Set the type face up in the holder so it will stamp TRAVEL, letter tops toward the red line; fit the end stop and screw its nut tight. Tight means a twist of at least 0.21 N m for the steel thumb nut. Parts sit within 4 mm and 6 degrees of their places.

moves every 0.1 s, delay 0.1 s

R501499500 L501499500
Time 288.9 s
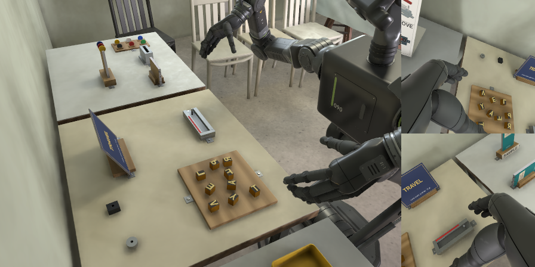C539 R514614502489566426410525535096t515488623i521606624m504606625r487607622l472604602e569638570 L552604356456556570567469567096t515512623i521394624m504394625r487393622l472396602e640625314

Lm500502500
Li498500500m500519499r500511501l500502501
Li496500500m500544485r500542494l502524507
Li495500500m502554462r502563467l506554496
Lm502539457r503549448l507560468
Li498500500m502516470l505537455
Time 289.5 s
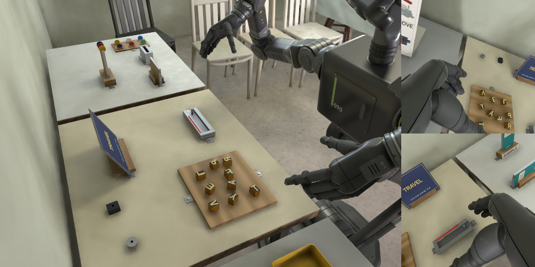C539 R514614502489566426410525535096t515488623i521606624m504606625r487607622l472604602e569638570 L552604356456556570567469567073t515512623i516396624m506453590r489458589l477452596e640625314

Ll501510466
Lm500501494
Lm500500496r500500498l500498495
R501495500 L501495500r500499496l501499497
R502487500500500501500e495494496 L502487500500500501500e498492502
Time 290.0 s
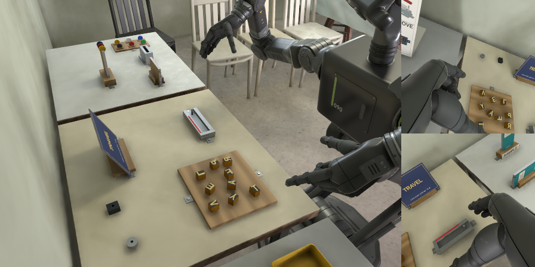C539 R514614502489566426410525535096t515488623i521606624m504606625r487607622l472604602e569638570 L552604356456556570567469567072t515512623i515394624m506456575r490460569l478461561e640625314

R502478501e493488495 L502478501r500500498l500500499e499485504
R502474501e495481496 L502474500r500500499e498480505
R501477500e497480497 L501477500e497481505
R499482499e500483497 L499483499e500484505
R498491498500500499500e501491496 L498492499500500499500e503489504
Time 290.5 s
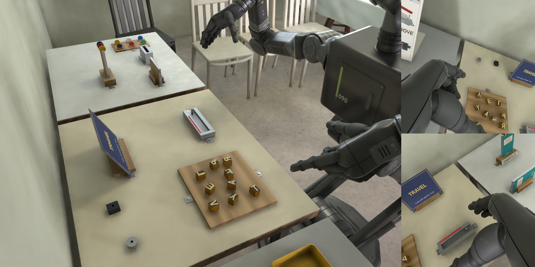C539 R515603502489566426410524535096t515488623i521606624m504606625r487607622l472604602e567629568 L552592357456556570568470567072t515512623i515394624m506456575r490460566l479461560e639616316

L498500498e503497502
Le500501501
hold
R500498500
hold
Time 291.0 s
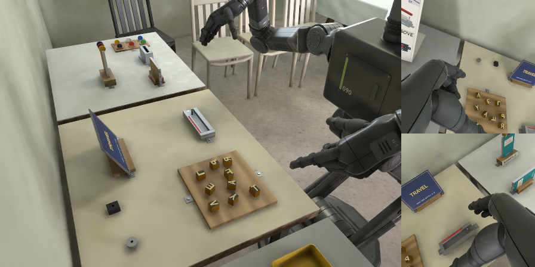C539 R514602502489566426410525535096t515488623i521606624m504606625r487607622l472604602e567629567 L552592356456556570567469567072t515512623i515394624m506456575r490460566l479461560e639615317

B499496495
B496484483
B493470467
B489457453
L499496509 B486449444
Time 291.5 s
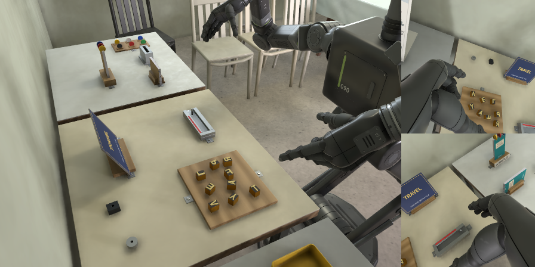C539 R517602523483566427413525543096t515488623i521606624m504606625r487607622l472604602e575629584 L542592374462556574573469561072t515512623i515394624m506456575r490460566l479461560e625615329

B486447442
B487450445
B488457453
B492470466
B496486483
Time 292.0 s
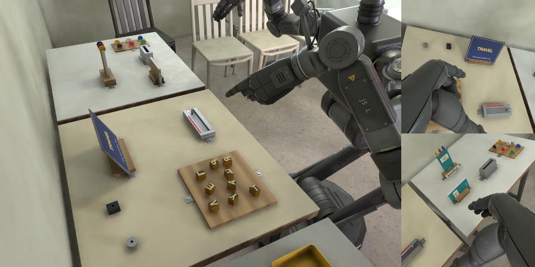C539 R529602571469565431422525558096t515488623i521606624m504606625r487607622l472604602e597628618 L526591420476557579583469547072t515512623i515394624m506456575r490460566l479461560e600615358

hold
hold
hold
hold
hold
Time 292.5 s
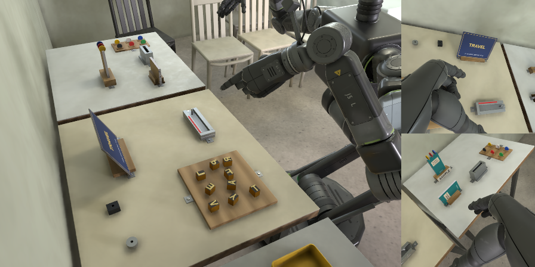C539 R530602570469566432423525559096t515488623i521606624m504606625r487607622l472604602e599629619 L526592420477556580583469546072t515512623i515394624m506456575r490460566l479461560e599615359

hold
hold
hold
L494508497493502498500t500496501i500503501
L487517496486503496500t500491502i500509502
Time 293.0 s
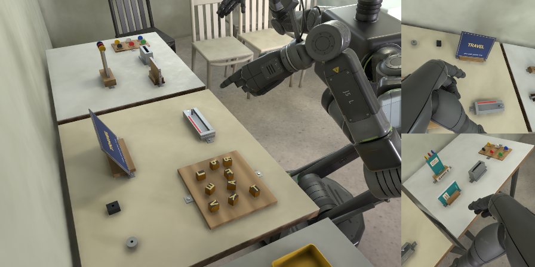C539 R530602571469566431423525559096t515488623i521606624m504606625r487607622l472604602e599629619 L525593420478559578583470546070t515511623i515395624m506456575r490460566l479461560e598615359

L484520496483503495500t500489501i500511501
L485519496482503495500t500487500i500512500
L485520496482504495500t500490500i500511500
L485522496482504495500t500489500i500512500
L485524496482504495500t500488500i500513500
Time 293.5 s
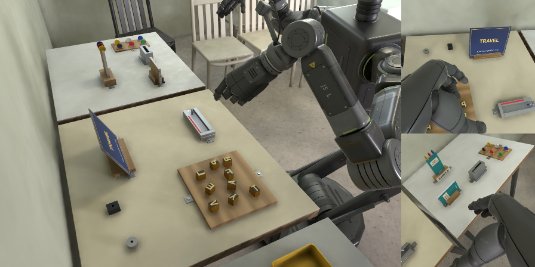C539 R530602571469566431423525559096t515488623i521606624m504606625r487607622l472604602e599629619 L517605417490582556584477549042t515493625i515415626m506456575r490460566l479461560e589612364

L485525496483503495500t500489500i500512500
L486525497483503495500t500490500i500505500
L486526497482503496500t500493500i500505500
L487526497482504496500t500500499i500505499m500500499
L487527497483504495500t500501500i500502500m501500500
